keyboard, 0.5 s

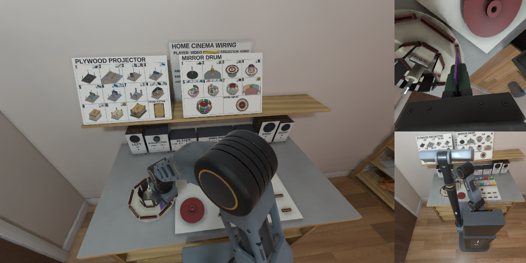R -130 610 300, -4 100 -5, 79 1 -61, 2. Base. Head -6 39. Camera 740, 0 63 78, 100 0 0

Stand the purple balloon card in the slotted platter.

> a5 f7 s5 e2 x2
